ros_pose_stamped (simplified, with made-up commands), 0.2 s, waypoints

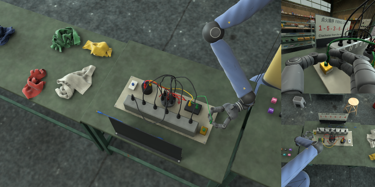R 862 -302 971, 85 -50 -14, -50 -86 1, 3, tips 0 -14 159, 15 11 160, -15 13 160. Base. Camera 1562 -164 2623, -34 -33 -88, -55 83 -9
pose: {position: {x: 0.8620, y: -0.3019, z: 0.9712}, orientation: {x: 0.730, y: -0.194, z: 0.631, w: 0.174}}
gripper: {position: 0.0034}
thumb: {thumb_x: 0.0000, thumb_y: -0.0140, thumb_z: 0.1585}
index: {index_x: 0.0152, index_y: 0.0110, index_z: 0.1597}
middle: {middle_x: -0.0152, middle_y: 0.0128, middle_z: 0.1604}
base: {forward: 0.0000, left: 0.0000, turn_left: 0.000}

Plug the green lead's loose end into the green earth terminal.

pose: {position: {x: 0.8871, y: -0.3149, z: 0.9591}, orientation: {x: 0.722, y: -0.179, z: 0.641, w: 0.190}}
gripper: {position: 0.0000}
thumb: {thumb_x: 0.0000, thumb_y: -0.0064, thumb_z: 0.1540}
index: {index_x: 0.0152, index_y: 0.0046, index_z: 0.1566}
middle: {middle_x: -0.0152, middle_y: 0.0049, middle_z: 0.1565}
base: {forward: 0.0000, left: 0.0001, turn_left: 0.001}
